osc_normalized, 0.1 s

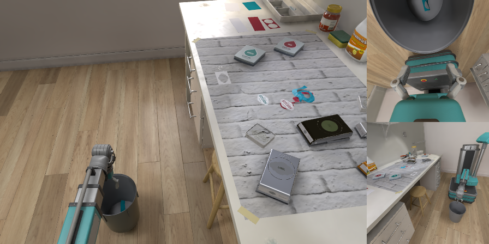R 576 -71 374, -31 6 -95, -18 -98 0, 70. Camera -92 -349 1447, 69 -8 -72, -13 -99 -2

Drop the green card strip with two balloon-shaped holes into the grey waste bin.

[-0.005, -0.001, 0.058, -0.001, -0.004, 0.000, -0.99]
